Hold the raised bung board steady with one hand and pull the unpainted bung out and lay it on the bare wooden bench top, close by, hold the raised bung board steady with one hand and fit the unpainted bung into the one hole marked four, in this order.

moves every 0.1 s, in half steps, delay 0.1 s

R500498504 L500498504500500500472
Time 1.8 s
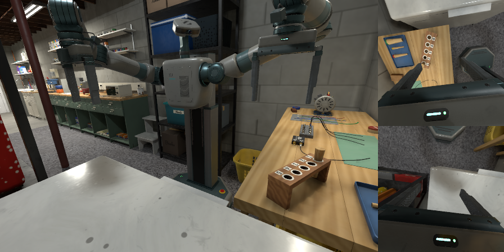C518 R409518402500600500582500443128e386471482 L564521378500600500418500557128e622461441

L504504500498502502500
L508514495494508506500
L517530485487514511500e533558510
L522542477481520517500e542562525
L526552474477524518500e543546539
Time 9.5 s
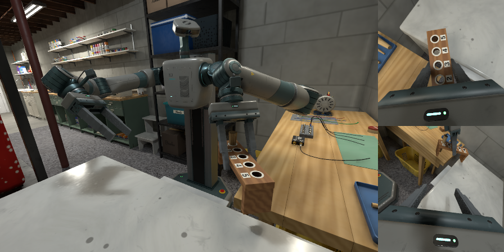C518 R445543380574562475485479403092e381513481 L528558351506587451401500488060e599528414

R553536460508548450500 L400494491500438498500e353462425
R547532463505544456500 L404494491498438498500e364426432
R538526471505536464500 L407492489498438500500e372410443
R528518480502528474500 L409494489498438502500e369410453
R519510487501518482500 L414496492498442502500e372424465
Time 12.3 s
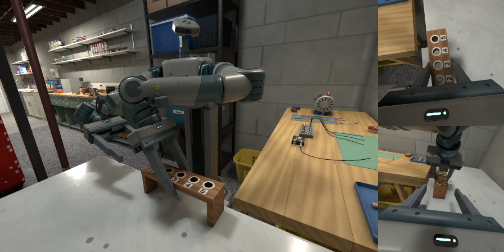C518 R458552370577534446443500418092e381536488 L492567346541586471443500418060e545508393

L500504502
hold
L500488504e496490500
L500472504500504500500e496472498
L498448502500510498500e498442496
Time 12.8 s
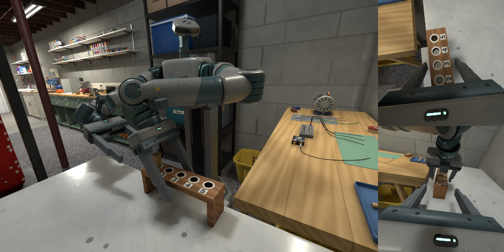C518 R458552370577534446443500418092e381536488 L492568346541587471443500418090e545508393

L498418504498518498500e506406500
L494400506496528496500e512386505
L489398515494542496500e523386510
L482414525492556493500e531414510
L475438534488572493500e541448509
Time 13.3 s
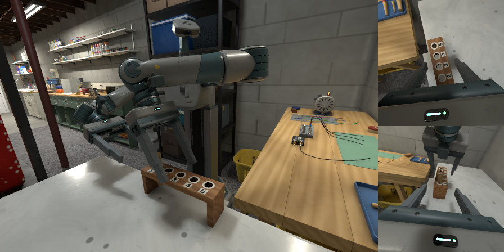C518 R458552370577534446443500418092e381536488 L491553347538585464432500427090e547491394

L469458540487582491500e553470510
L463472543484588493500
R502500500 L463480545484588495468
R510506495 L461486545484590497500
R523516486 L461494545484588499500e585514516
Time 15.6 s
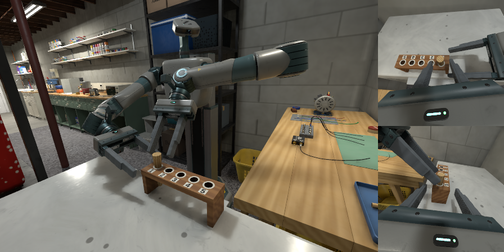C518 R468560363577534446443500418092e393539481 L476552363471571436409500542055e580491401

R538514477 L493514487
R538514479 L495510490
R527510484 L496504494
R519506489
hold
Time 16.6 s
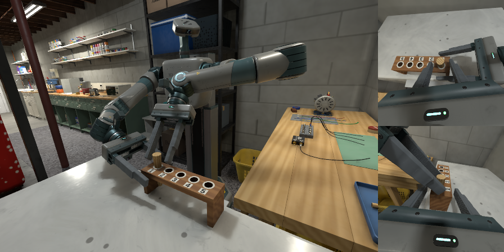C518 R476563357577534446443500418072e403539476 L475555360471571436409500542040e578492400

R500498504498500500490
R500498504500500500490
R500498504500500500490
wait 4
R500502502
R500508502502500502500
R500516502502500504500 L500494502
R500520504504500506500 L500490502
R500522504 L500484502
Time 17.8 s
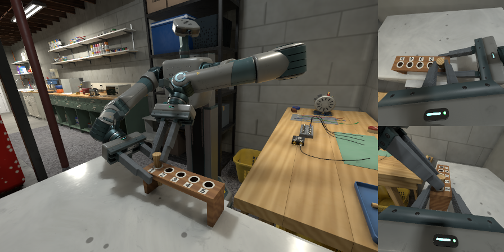C518 R476563357577534447443500418060e403539476 L475555360471571436409500541023e578492400

L500476502
L498464502
L498448502
R498518504 L498420502e504464506
R498512504502500502500 L502414506
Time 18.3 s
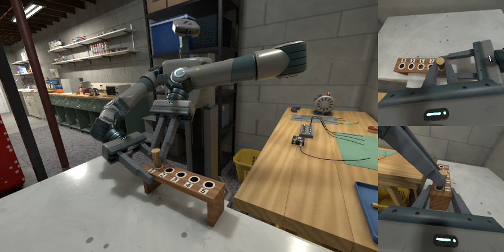C518 R477563357577535447443500418060e403539476 L475550360470571436409500542023e578491400

R500508502500500500500 L500416500
R500504504 L498420500
R500502504500500498500 L498438502
L500458502
hold
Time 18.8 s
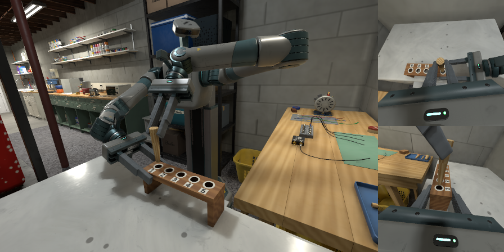C518 R477563357577535447443500418060e403539476 L475535360470571436409500542023e579484402

hold
hold
hold
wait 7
L508500503500504496500
L518500505501508490500
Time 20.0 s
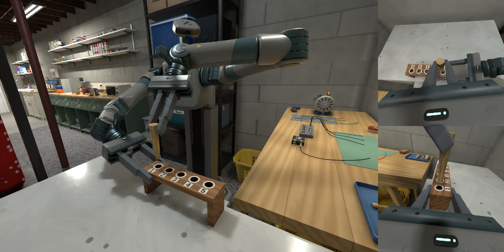C518 R477563357577535447443500418060e403539476 L475534360471571436409500542023e579483402

L535500509501518482500
L551500512502526472500
L567502513503534464500
L581504514503540456500e554492526
L589504514503544452500e554492528
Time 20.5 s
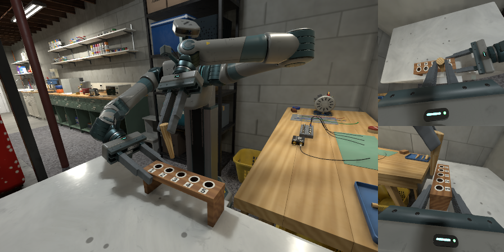C518 R477563357577535447443500418060e403539476 L484534362473576441418513555023e586482405

L593504517504546450500e550496528
L593504517504546450500e548498528
L593504517504546450500
L595508515504544450500
L595512515504544450500
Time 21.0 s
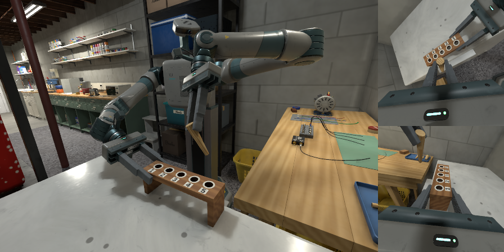C518 R477563357577535447443500418060e403539476 L502535364483585450448535578023e597482411

L597522515504546450500
L595534515504546448500
L597546515504546448500
L595554513504546448500
L597558513504546450500
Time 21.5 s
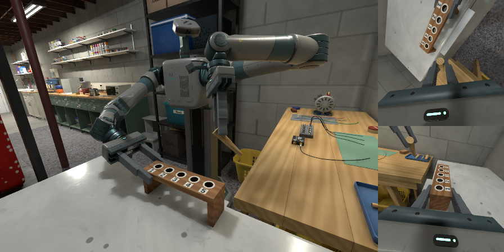C518 R477563357577535447443500418060e403539476 L522542367498589455489544589023e605485415

L595560513504546450500
L597560513504546450500
L595560513504544450500
L595560513504546450500
L595560511504546450500
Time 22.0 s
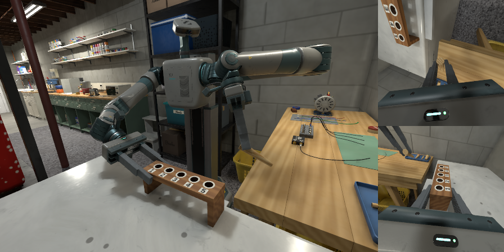C518 R477563357577535447443500418060e403539476 L541554369515588456533538587023e612492421

L595558511504546450500
L595558511504546450500
L594558509502544450500
L592558509503544452500
L582560508503540456500
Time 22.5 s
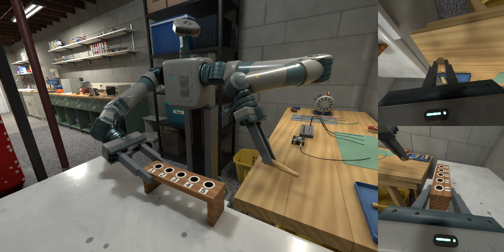C518 R477563357577535447443500418060e403539476 L561567370529582450568518571023e620499428

L568560507503534464500
L550560508500524474500
L532556506501516482500
L516548505
L506538502500504496500
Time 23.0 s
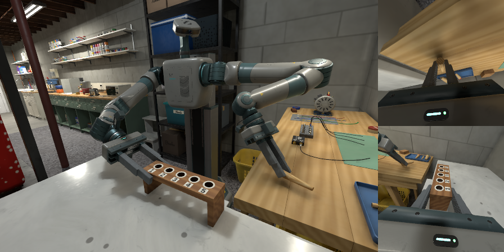C518 R477563357577535447443500418060e403539476 L572579371536575445583501556023e625504434

L502526502
L500514502
L500506502
hold
hold
L500506502500500500535
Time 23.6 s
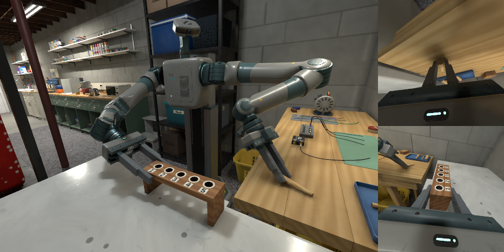C518 R477563357577534447443500418060e403539476 L573583371536575444584500555023e625504433

hold
hold
R500502502
L500500500
L500492502
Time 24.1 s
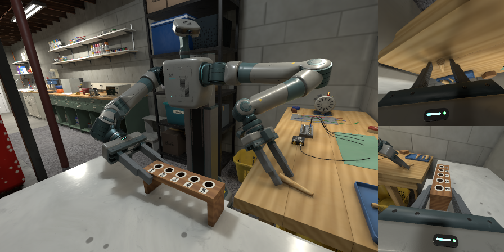C518 R477563357577535447443500418060e403539476 L573584372536575444584500555057e624504433

L498482502
L498460506
L495442510
R498502502 L493430512
L493430510
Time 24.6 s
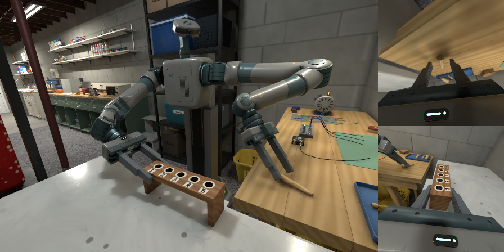C518 R477563357577535447443500418060e403539476 L572578372536575444584500555058e626504434

L495440510
L495454508
L498472506500500500500
R500502502
hold
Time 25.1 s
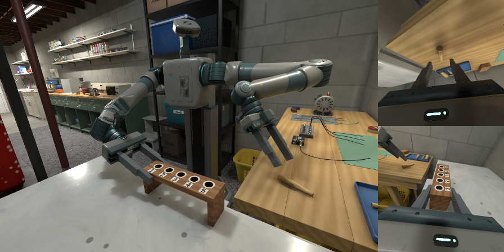C518 R477563357577535447443500418060e403539476 L572568374536575445584500555058e627504436

hold
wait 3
L502510498
L504526496
L509548493500502500500
L511564491
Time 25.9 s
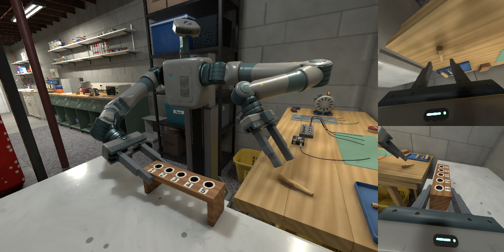C518 R477563357577535447443500418060e403539476 L572569373536575445584500555058e627504436

L511566491500504500500
L506558494
L504540498
L502526500
L500512502
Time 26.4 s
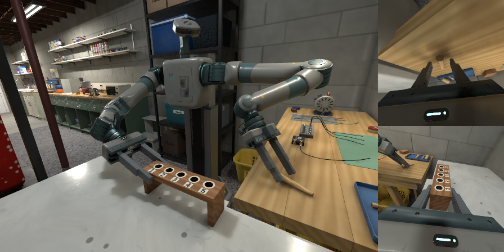C518 R477563357577535447443500418060e403539476 L574581371535575444585500553058e626504435

hold
hold
hold
L500498502500500500460
L500498502500500500460
L500498502500500500460
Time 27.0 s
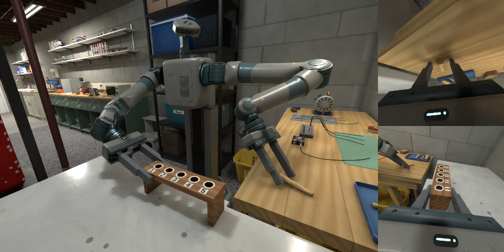C518 R477563357577535447443500418060e403539476 L574583371535575444585500553043e626505435

L500498502500500500490
L500498502500500500490
L500498502500500500490
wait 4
L500488502
L498476502
L494458500500496504500
L486444497499492508500
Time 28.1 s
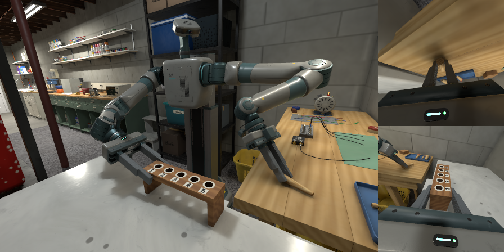C518 R477563357577535447443500418060e403539476 L574582371535575444585500553023e626504435

L476434494499484516500
L465426491498476524500
L451428486498468534500
L441432482497462540500
L433436481497458544500
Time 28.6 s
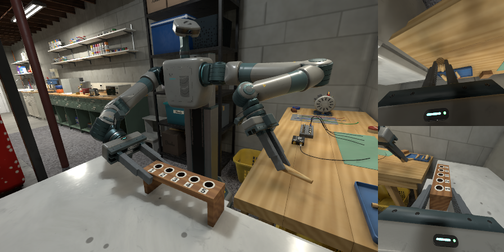C518 R477563357577535447443500418060e403539476 L570571370532578447579508561023e626503434

L429438479497456546500
L429438479497456548500
L429438479497456548500
L429438479497456548500
L429438479497456548500e474474476
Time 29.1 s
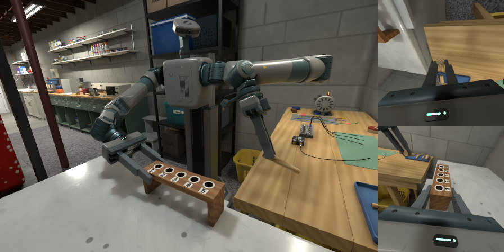C518 R477563357577535447443500418060e403539476 L555558365520586454548532581023e620499428

L429438477497456548500e474470476
L429436477497456548500
L429436477497456548500
L427438477497456548500
L427442477497456548500
